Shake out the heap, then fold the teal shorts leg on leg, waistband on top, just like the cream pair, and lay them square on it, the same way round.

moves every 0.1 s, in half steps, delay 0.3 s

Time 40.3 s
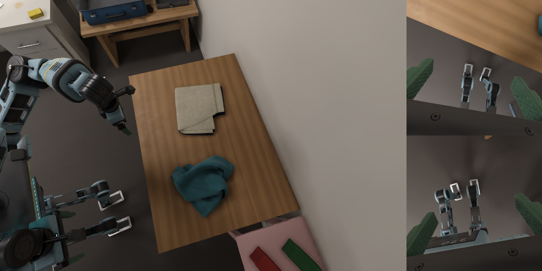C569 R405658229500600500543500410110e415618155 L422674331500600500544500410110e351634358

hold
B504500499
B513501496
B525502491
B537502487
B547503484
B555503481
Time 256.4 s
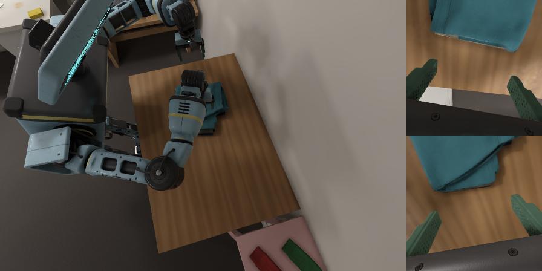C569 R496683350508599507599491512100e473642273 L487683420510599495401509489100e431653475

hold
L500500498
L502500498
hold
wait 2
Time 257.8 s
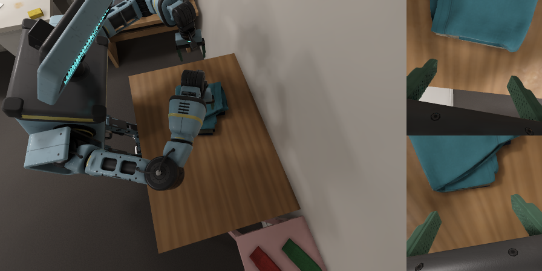C569 R496684350509599507599491511100e473642273 L488684420510599496401509489100e431653474

hold
hold
hold
hold
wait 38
done
